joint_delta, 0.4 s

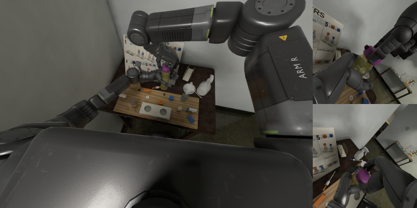R joints 100 -2 -104 82 86 -112 155, 446 1 1061, 2 0 -100, 25 -97 0, 39, tips 15 21 124, 24 75 125, 6 75 125, -10 43 56, -22 42 51. L joints 32 26 -48 84 122 -43 -1, 428 -45 986, -47 -87 -14, -88 47 -3, 57, tips 15 -10 124, 21 -82 125, 4 -82 125, -13 -83 122, -28 -86 109. Torso joints 382. Base. Head 6 64. Camera 54 8 1452, 43 5 -90, 11 -99 0

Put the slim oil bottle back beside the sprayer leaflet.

R500500500500500500500485t502524494i499487498m500489497r500500500l501499500 L507514531462525447477513t500505500i500493500m500492500r500493500l500495499 E499500
